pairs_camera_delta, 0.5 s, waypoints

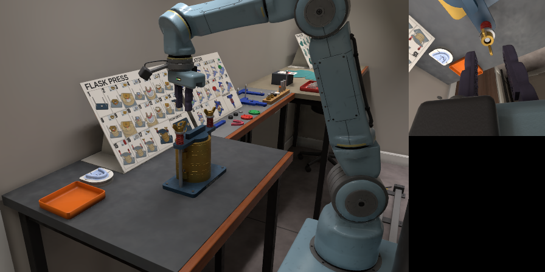R -62 -84 898, -1 94 35, 63 28 -72, 29. Camera 483, 0 -94 -35

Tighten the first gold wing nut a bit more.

position x=+25 y=-20 z=+27 rotation rx=+0.6 ry=-46.8 rz=-17.4
